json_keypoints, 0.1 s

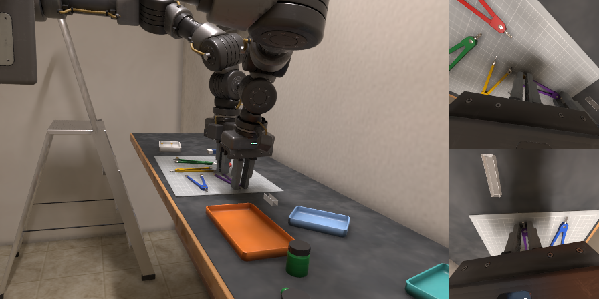R 532 -143 17, 0 18 -98, -100 0 0, 15. L 547 -36 23, 0 0 -100, 23 -97 0, 7. Base. Camera 105 -786 257, 50 84 -21, 87 -50 6
{"right": {"points": [531.5, -165.0, 134.6, 549.2, -142.9, 16.7, 514.7, -142.9, 16.6]}, "left": {"points": [547.2, -37.0, 143.1, 549.9, -49.5, 23.1, 543.9, -23.5, 23.2]}, "base": [0.0, 0.0, 0.000]}

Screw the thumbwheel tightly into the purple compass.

{"right": {"points": [531.7, -164.7, 134.4, 546.1, -142.6, 16.5, 517.9, -142.7, 16.4]}, "left": {"points": [547.4, -36.9, 142.8, 544.1, -46.8, 22.9, 550.6, -27.9, 22.8]}}
